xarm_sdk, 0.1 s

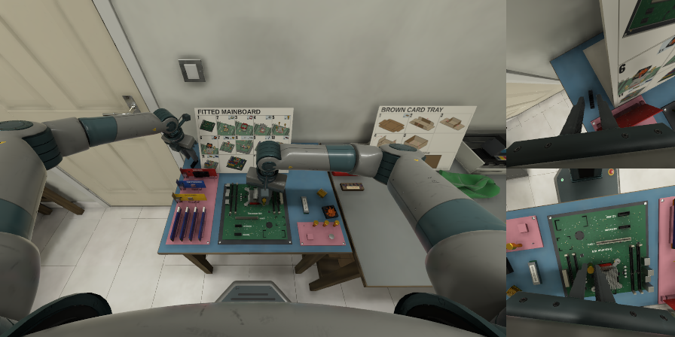R 479 -44 72, 0 0 -100, 28 96 0, 17. L 717 295 56, 20 -7 -98, -35 -94 0, 29. Base. Head 0 52. Camera 132 1 722, 61 0 -79, 0 -100 0
right.set_servo_cartesian([479.4, -43.8, 71.9, -180.0, -0.2, 163.7])
right.set_gripper_position(112)
left.set_servo_cartesian([717.2, 294.6, 56.3, -179.9, -12.2, -20.3])
left.set_gripper_position(196)
base.move(0.0, 0.0, 0.0)
head.move(-0.1, 51.9)

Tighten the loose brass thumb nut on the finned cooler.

right.set_servo_cartesian([479.5, -44.0, 72.1, -179.9, -0.2, 126.2])
right.set_gripper_position(72)
left.set_servo_cartesian([717.1, 294.5, 56.4, -179.8, -12.2, -20.3])
